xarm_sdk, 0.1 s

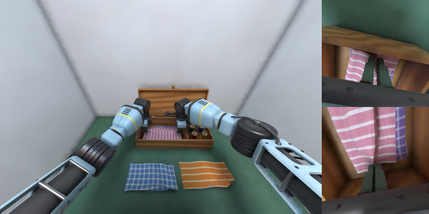R 609 -119 52, 0 0 -100, 100 0 0, 3. L 619 100 50, 0 0 -100, 100 -1 0, 8. Base. Head 0 38. Camera 152 0 609, 79 0 -62, 0 -100 0
right.set_servo_cartesian([608.9, -119.0, 51.6, -179.8, 0.1, 89.8])
right.set_gripper_position(20)
left.set_servo_cartesian([619.5, 100.0, 50.5, 179.9, 0.0, 89.6])
left.set_gripper_position(61)
base.move(0.0, 0.0, 0.0)
head.move(-0.1, 38.0)

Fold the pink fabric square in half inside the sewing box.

right.set_servo_cartesian([607.9, -119.0, 56.6, -179.7, 0.2, 89.8])
right.set_gripper_position(6)
left.set_servo_cartesian([618.5, 100.0, 55.5, 179.9, 0.0, 89.6])
left.set_gripper_position(46)
base.move(-0.1, 0.2, 0.0)
head.move(-0.2, 38.0)
